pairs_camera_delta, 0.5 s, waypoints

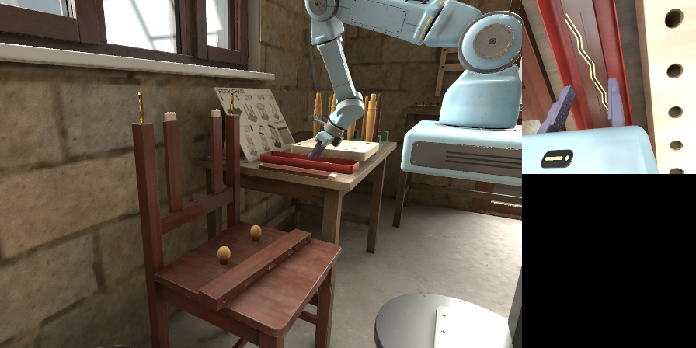R 201 -73 1107, -45 76 46, 51 -21 84, 52. Camera 892, 1 -97 -25

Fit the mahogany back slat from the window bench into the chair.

position x=-21 y=-7 z=-68 rotation rx=-0.1 ry=+0.0 rz=-0.1 grip=+10
